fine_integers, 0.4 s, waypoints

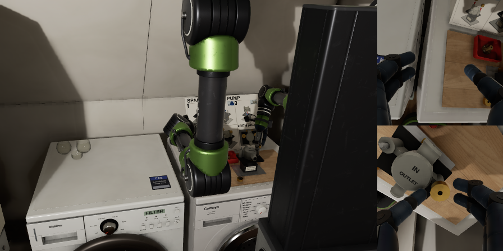R 628 -156 136, 6 -4 -100, 80 -60 7, 36, tips 0 -27 146, 12 26 147, -12 26 146. L 564 174 183, 67 -6 -74, 13 -97 19, 67, tips 0 43 145, 12 -41 146, -12 -42 147. Base. Camera -576 375 772, 91 -15 -40, -15 -99 3
62815,-15594,13551,27538,13842,589,3571,0,-2698,14574,1152,2582,14658,-1152,2585,14648,56371,17418,18339,27993,2841,10594,6726,0,4274,14550,1152,-4136,14648,-1152,-4188,14652,0,0,0

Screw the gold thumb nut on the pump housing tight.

62876,-15856,13672,16645,26235,759,3579,0,-2661,14543,1151,2527,14656,-1151,2550,14657,56341,17410,18353,27989,2839,10593,6766,0,4276,14549,1152,-4246,14650,-1152,-4298,14658,2,-8,-3
